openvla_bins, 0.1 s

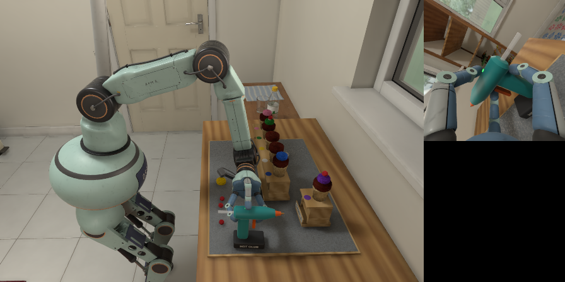R 98 201 786, -7 60 -80, 2 80 60, 53, tips 0 -32 146, 32 18 146, -30 17 146. Base. Camera 1487, -3 -83 -56

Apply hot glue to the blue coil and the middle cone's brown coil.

130 115 124 126 117 129 69 128 128 128 127 128 128 128 128 128 128 128 128
